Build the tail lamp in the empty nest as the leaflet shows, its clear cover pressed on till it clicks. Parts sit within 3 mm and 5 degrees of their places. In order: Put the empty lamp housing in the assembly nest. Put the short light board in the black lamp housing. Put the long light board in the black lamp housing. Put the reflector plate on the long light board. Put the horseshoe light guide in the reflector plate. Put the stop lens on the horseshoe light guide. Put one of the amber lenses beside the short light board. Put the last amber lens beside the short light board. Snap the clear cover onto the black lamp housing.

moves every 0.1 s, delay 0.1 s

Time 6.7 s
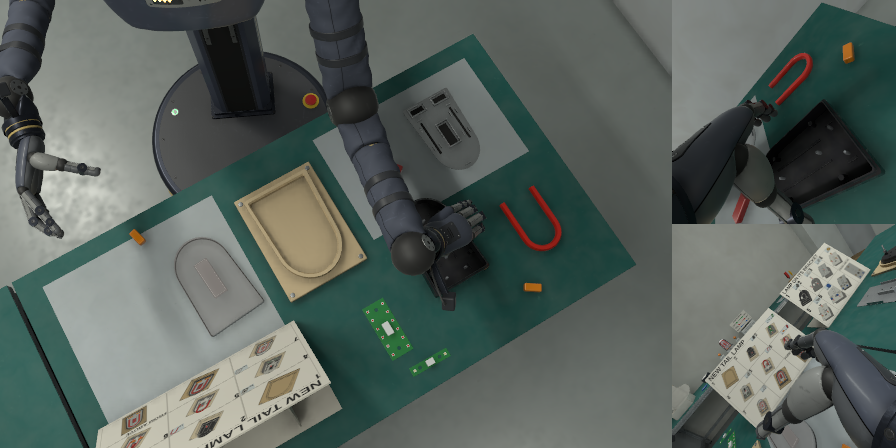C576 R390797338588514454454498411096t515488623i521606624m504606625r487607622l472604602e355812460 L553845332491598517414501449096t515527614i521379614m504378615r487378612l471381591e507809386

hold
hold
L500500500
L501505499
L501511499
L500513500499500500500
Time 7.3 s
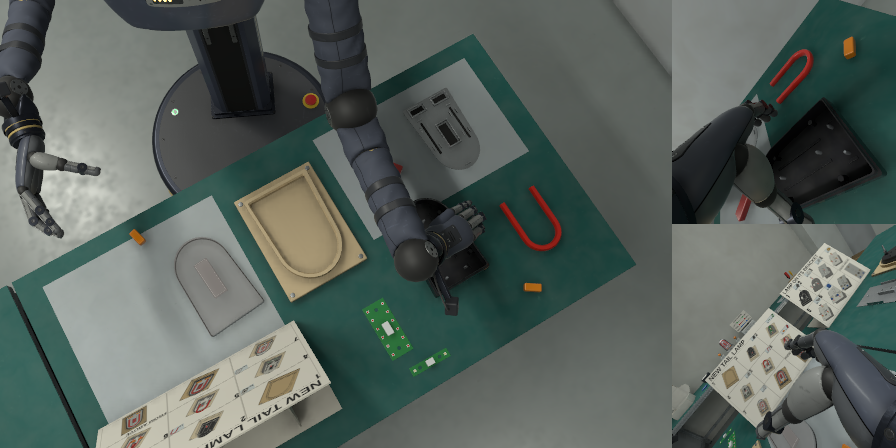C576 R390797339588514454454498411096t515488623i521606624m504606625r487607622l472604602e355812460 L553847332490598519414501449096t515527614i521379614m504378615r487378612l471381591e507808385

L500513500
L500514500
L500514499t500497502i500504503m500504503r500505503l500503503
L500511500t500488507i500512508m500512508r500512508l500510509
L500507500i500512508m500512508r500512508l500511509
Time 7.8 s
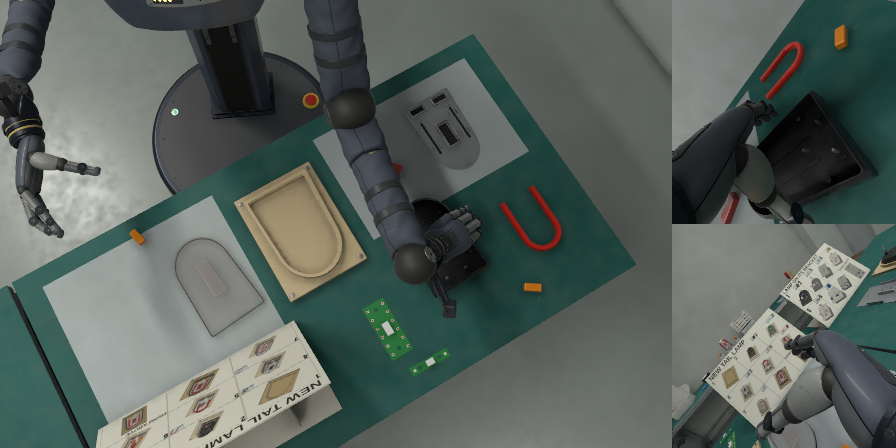C576 R390797339588514454454498411096t515488623i521606624m504606625r487607622l472604602e355812460 L553855332490598518414501449096t515526615i521381616m504380617r487380613l471383592e506809386

L500504500i500513507m500512507r500512507l501511508
L500502500t500498501i500502500m500512503r500512503l501509506
Lt501500499i500506502m500500499r500504501l500502501
Lt501491502i500508502m500500498r500499500
Lt500482505i500510503m500499499
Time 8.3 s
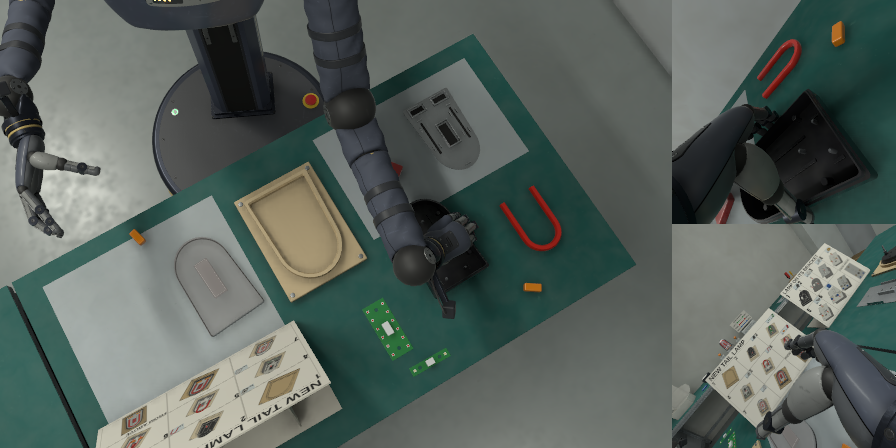C576 R390797339588514454454498411096t515488623i521606624m504606625r487607622l472604602e355812460 L553856332491598518414501449096t516521618i521390622m504392623r487394621l473399604e506809386

Lm500504500r500501501
L500499501t499483505i500515506m500508503r500503501l499499500
L501488501500501500500t498484504m500509503r501505501
L500475500500502499500t498485503
L497470500500507499500r501503501
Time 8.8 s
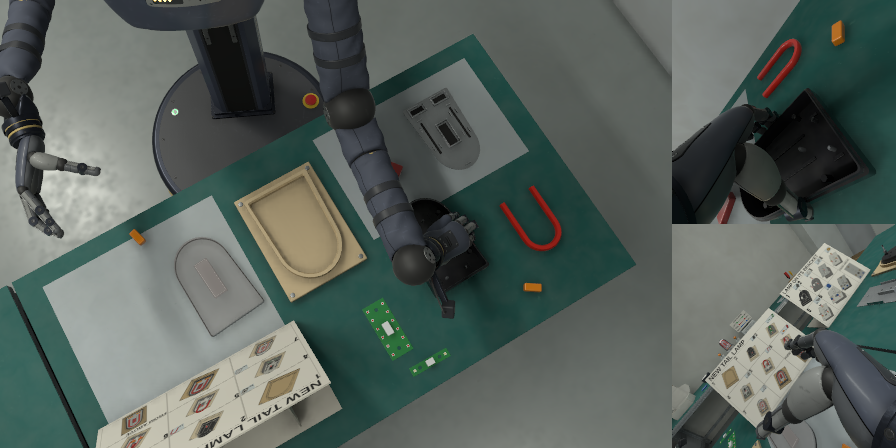C576 R390797338588514454454498411096t515488623i521606624m504606625r487607622l472604602e355812460 L553854332490598518414501450096t516517620i521388622m504391624r487392621l472399604e506809386

L494474501500513500500
L490484502501516500500
L486493502501517500500
L484498502500518500500t497485503r500504501
L483499503500518500500
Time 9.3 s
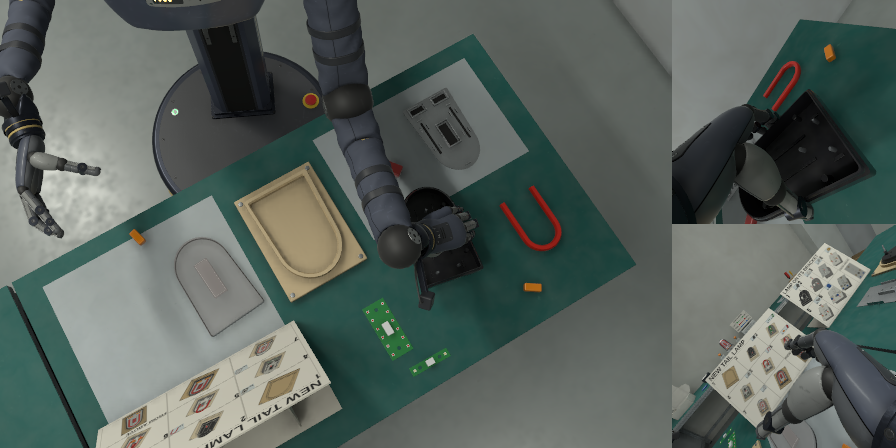C576 R390797339588514454454498411096t515488623i521606624m504606625r487607622l472604602e355812460 L548843333496598520403501475096t516517621i521388622m504390624r488392621l472398604e504814394

L483500503500518500500
L484500503500518500500
L484500503500518501500
L484500503500518501500
L484500503500518500500e504507520
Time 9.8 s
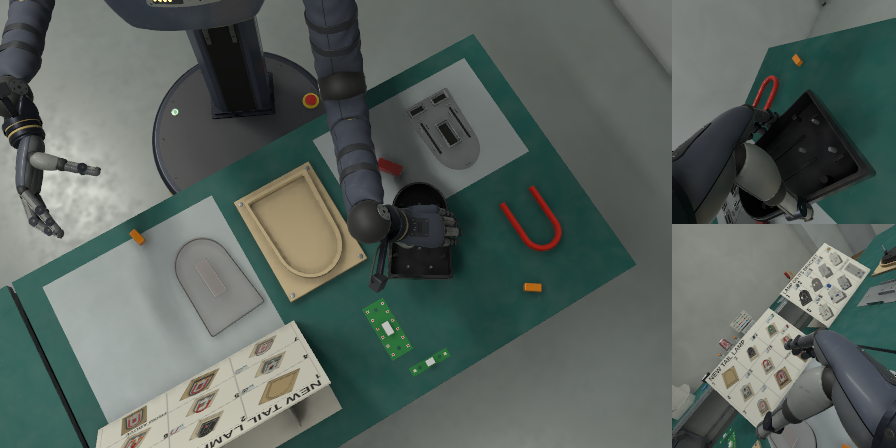C576 R390797338588514454454498411096t515488623i521606624m504606625r487607622l472604602e355812460 L539843334503598520401501510096t515517621i521388622m504391624r488392621l472398604e503820405

L484499503500518500500
L484500503500518500500
L484500503500518500500
L484500503500518500500
L484500503500518501500
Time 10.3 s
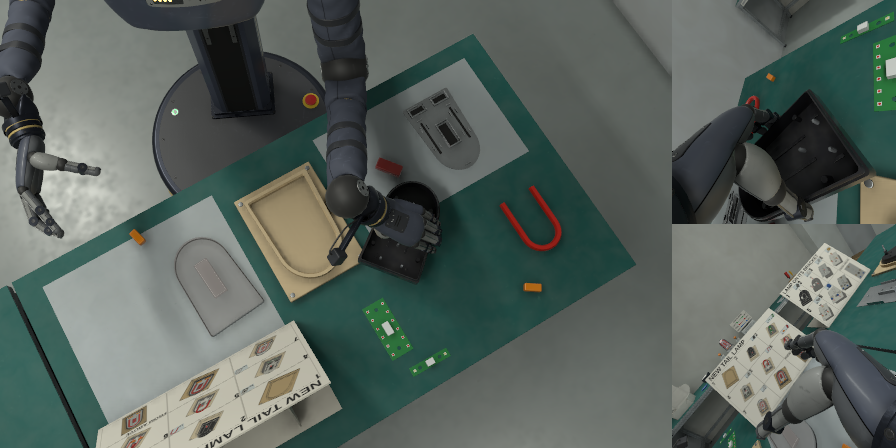C576 R390797339588514454454498411096t515488623i521606624m504606625r487607622l472604602e355812460 L530843336510598518410502544096t515517621i521388622m504391624r488392621l472398604e505822415

L484499503500518501500t496485503e519500517
L484499503500518500500e524498516
L484500504500518500500e512500516
L484500504500518501500e503502516
L484500504500518501500
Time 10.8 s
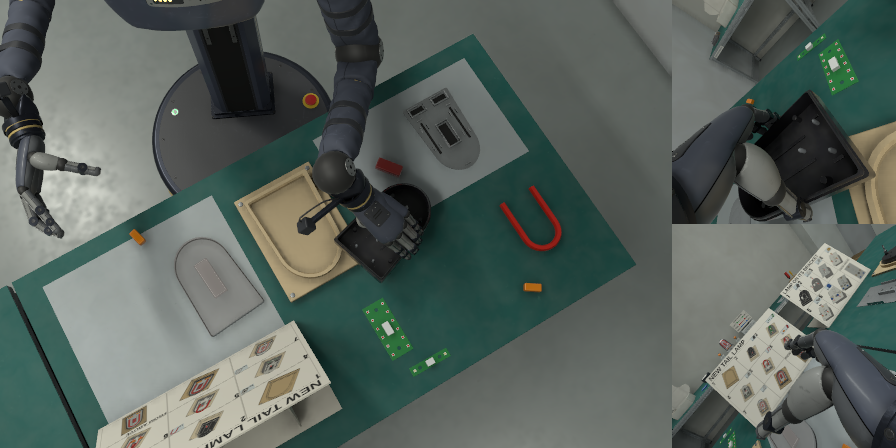C576 R390797339588514454454498411096t515488623i521606624m504606625r487607622l472604602e355812460 L521843337516598513431501573096t514517621i521388622m504391624r488392621l472398604e511823424

L484500503500518500500
L484500503500518500500t499485503
L485500503500518500500
L485500503500518500500
L484500504500518501500
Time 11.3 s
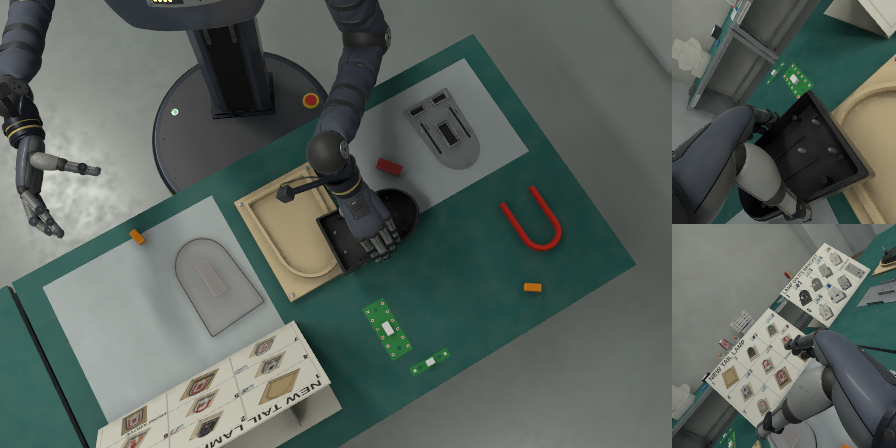C576 R390797339588514454454498411096t515488623i521606624m504606625r487607622l472604602e355812460 L513843339520598507460501592096t514517621i521388622m504391624r488392621l472398604e517822431

L484499504500518501500
L484499503500518500500
L485500503500518500500
L484500503500518501500
L484499503500518501500
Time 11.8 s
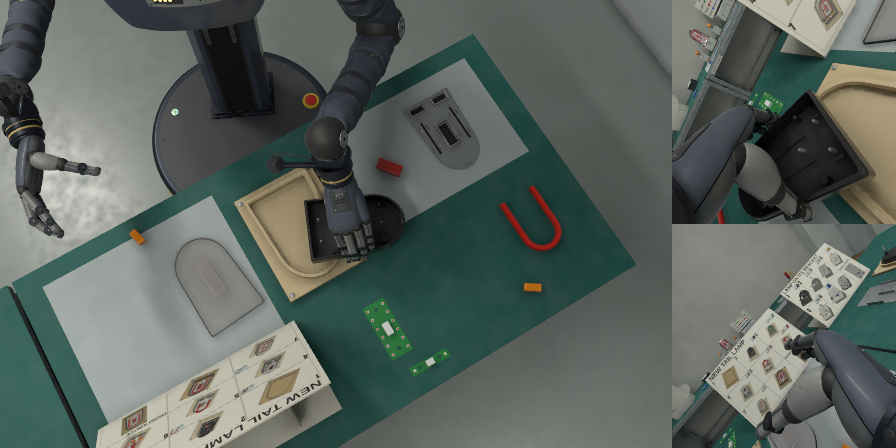C576 R390797339588514454454498411096t515488623i521606624m504606625r487607622l472604602e355812460 L505843340521598501491501600096t514517621i521388622m504391624r488392621l472398604e522820435

L485500504500518500500
L485500504500518500500
L485500503500518501500
L485500503500518501500
L484499503500518500500
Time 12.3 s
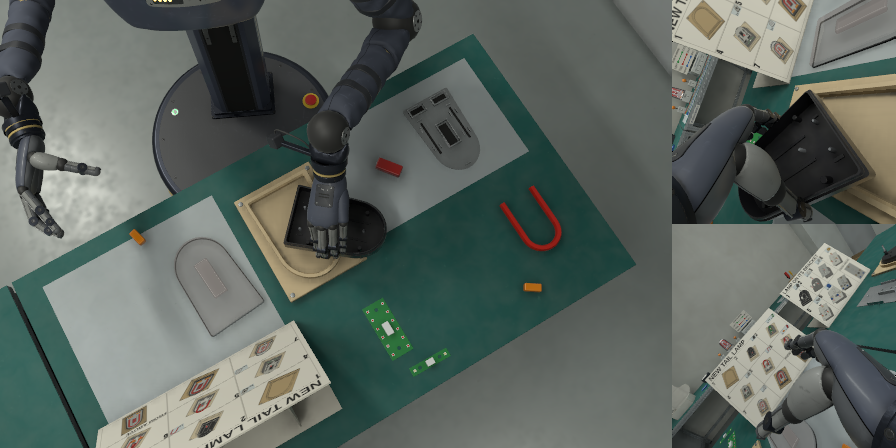C576 R390797339588514454454498411096t515488623i521606624m504606625r487607622l472604602e355812460 L496843342519598494526501597096t514517621i521388622m504391624r488392621l472398604e530816435

L484499503499518500500t500485503m500508501r500504501
L485500503499518500500
L485500504500518501500
L485500504501518501500
L486502503500518500500
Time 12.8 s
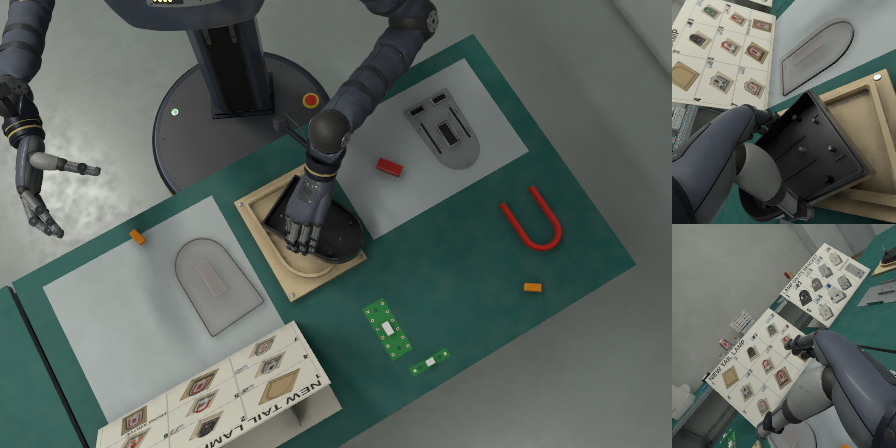C576 R390797339588514454454498411096t515488623i521606624m504606625r487607622l472604602e355812460 L486843343516598487561501579096t516517621i521388622m504391624r487392621l472398604e539811432

L486504502500518500500t497486503
L489506502500518500500
L492507502500517501500
L496506502500513501500
L498503501500508500500
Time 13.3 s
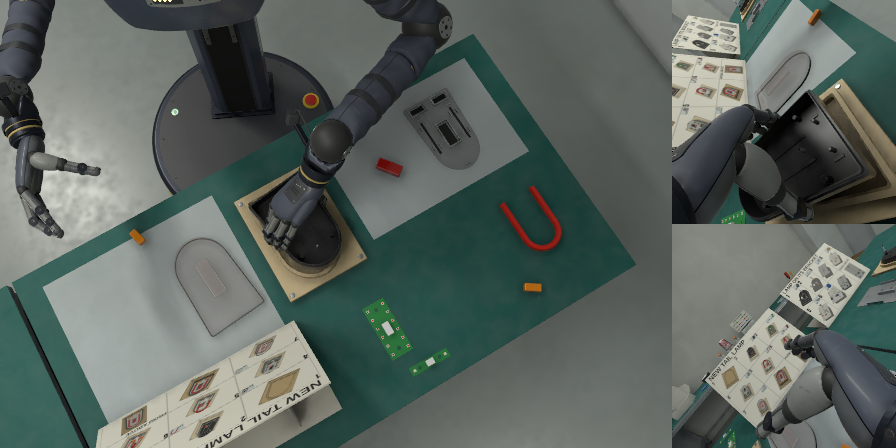C576 R390797339588514454454498411096t515488623i521606624m504606625r487607622l472604602e355812460 L480846344511598483582501557096t515517621i521388622m504391624r487392621l472398604e543808427

L499502500500504500500
L499500500
hold
hold
L501502501502500502500
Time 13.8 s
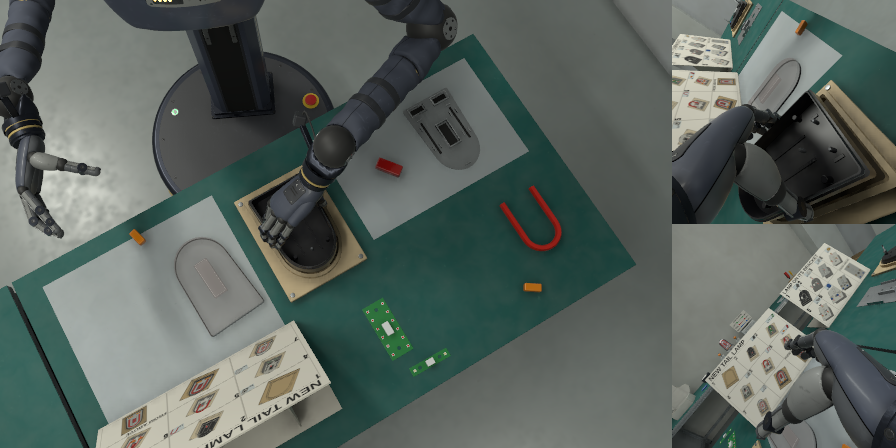C576 R390797339588514454454498411096t515488623i521606624m504606625r487607622l472604602e355812460 L479847344509598482586501550096t515517621i521388622m504391624r487392621l472398604e544807426

L501505502504500503500
L501506501503500502500
L500507500
L500507500
L500506501t498489503i500512504m501505501
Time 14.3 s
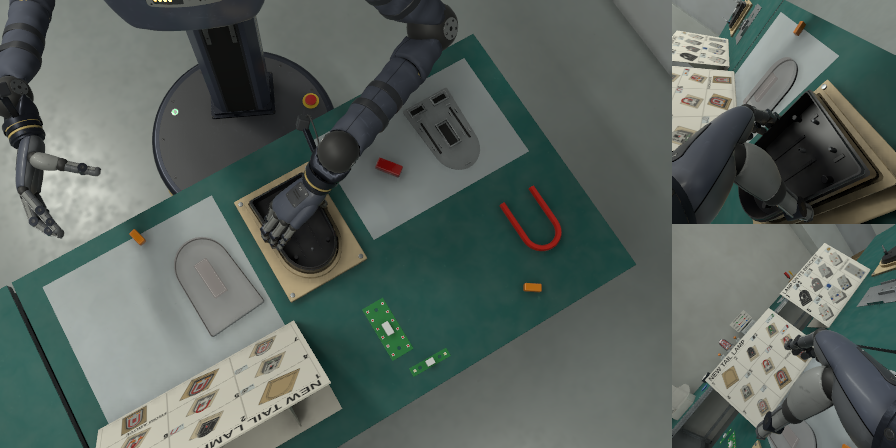C576 R390797339588514454454498411096t515488623i521606624m504606625r487607622l472604602e355812460 L480850345506599485586502550096t515517621i521388622m504391624r487392621l472398604e545807426

L500503500t499496501i500504501m500502500r500501500
L500502500t500501500i500499500m500499500r500499500l500499499
Lt500502499i500498499m500498499r500497499l500498498
Lt500503498i500497498m500497498r500497498l500496497
Lt500504497i500496497m500496497r500496497l500495497
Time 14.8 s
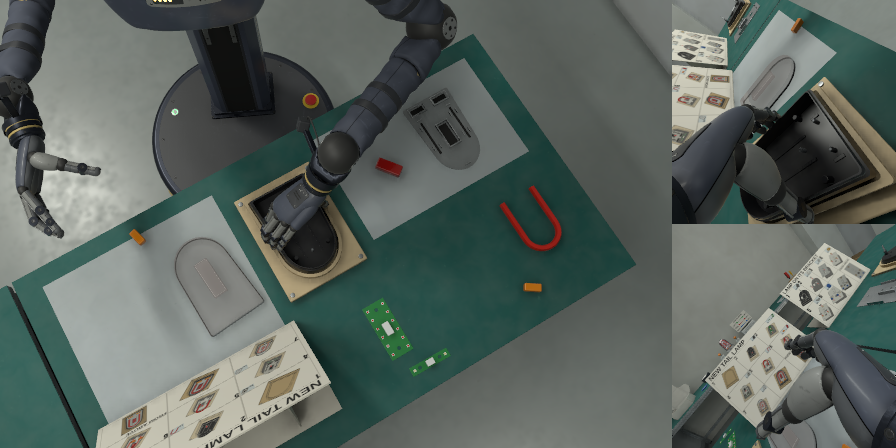C576 R390797339588514454454498411096t515488623i521606624m504606625r487607622l472604602e355812460 L480852345506599485586502550096t515520619i521387621m504389623r487390620l472397602e544807427

Lt498504497i500494496m500494496r500493495l500490494
Lt500502498i500497497
L500498500t500501499i500497497m500495496r500494496l500492494
L500491500t501502498r500496497l500495496
L500484500
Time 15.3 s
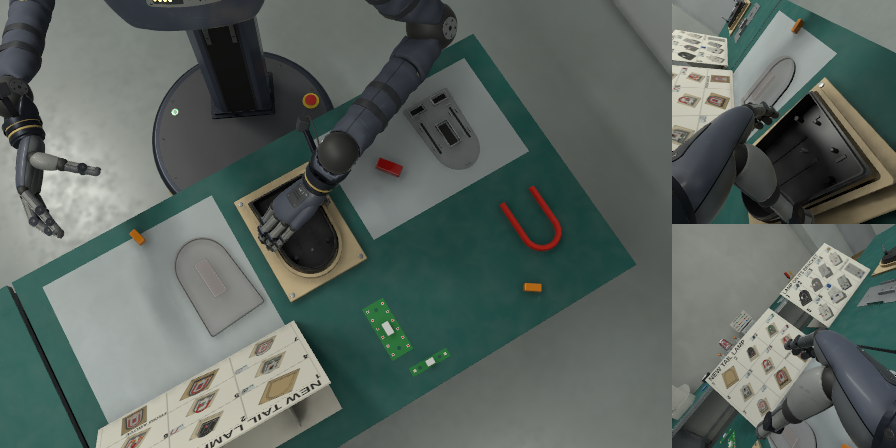C576 R390797339588514454454498411096t515488623i521606624m504606625r487607622l472604602e355812460 L480850345506599485586502550096t515524616i521381616m504381618r487381614l472385594e545807426

L500479500
L500477500
L500481500
L500487500
L500493500
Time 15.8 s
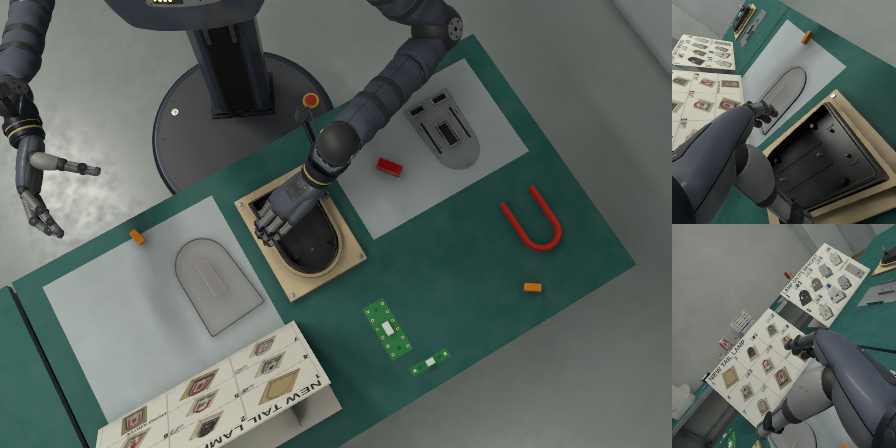C576 R390797339588514454454498411096t515488623i521606624m504606625r487607622l472604602e355812460 L480840345506599485586502550096t515525615i521380615m504380617r487380613l471384593e547805424

hold
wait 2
Li500501501m500501500
Lt500497503i498504504m499512503r500509503l500501501
Lt500493505i496509506m500553493r500537504l501520511
Lt501489507i495512507m501569472r502573479l505556509
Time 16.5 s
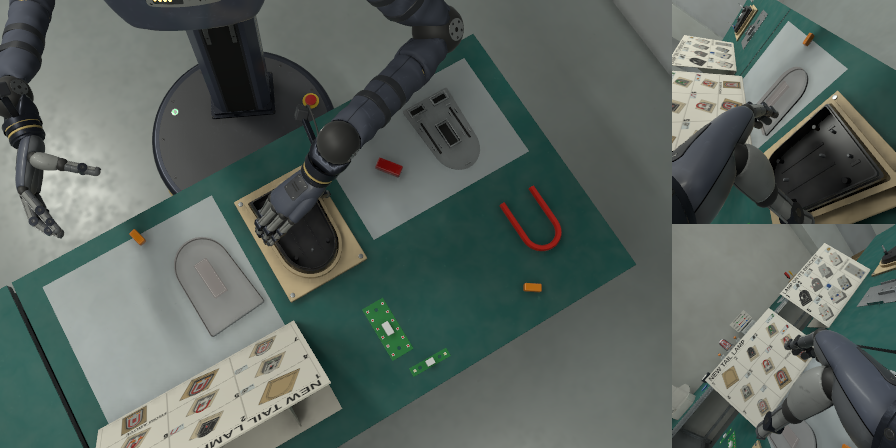C576 R390797339588514454454498411096t515488623i521606624m504606625r487607622l472604602e355812460 L480839345506599485586502550096t515524616i520382618m504388619r487385615l472384594e547804423

Lt502490506i496511505m502557457r502568454l507573482
Lm502526468r504539455l506554456
Lt499496501m501507486
Lm501502493r500501491l500502481
Lr500500494l501500495
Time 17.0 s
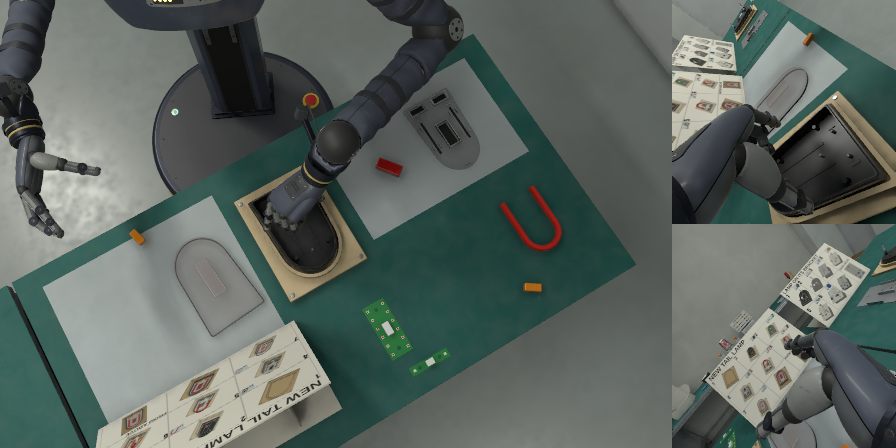C576 R390797339588514454454498411096t515488623i521606624m504606625r487607622l472604602e355812460 L480839345506599485586502550072t516512623i515394624m506456579r490460571l479461563e547804423

Lr500500496l501500497
L502500498t500488502i500512502
L506500494499500499500t500482502i500517502l500500499
L513500487497500498500i500515501
L522500477496501498500t500488500i500511500
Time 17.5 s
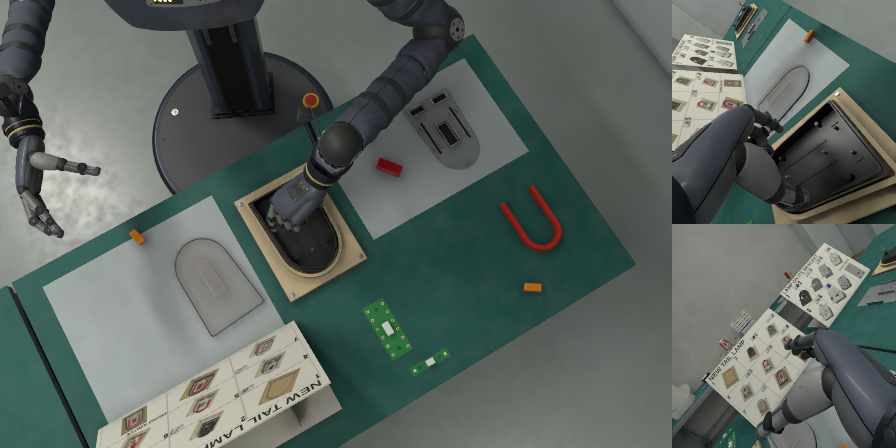C576 R390797339588514454454498411096t515488623i521606624m504606625r487607622l472604602e355812460 L483839342508598483586502550048t515497625i515410626m507457574r490460566l479461560e548804423

L529500470496501498500t500489500i500511500
L532500466495500498500t500487500i500511500
L533500465495500498500t500488500i500511500
L533500466495500497500t500491500i500512500
L533499466495500497500t500492500i500505500
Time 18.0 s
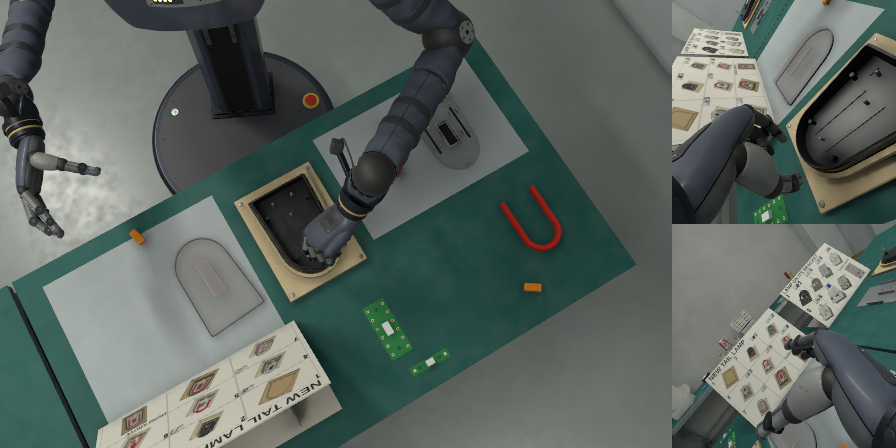C576 R390797339588514454454498411096t515488623i521606624m504606625r487607622l472604602e355812460 L500839324512596475587502549024t515480625i515426626m507457574r490460566l479461560e551799416

L533500465495500498500t500498500i500505500
L533500465495500498500t500497500
L533500466495500497500t500497499i500507499r500500499
L533500466494500497500t500498500i500501500r500499500
L532500466494500497500r500499500
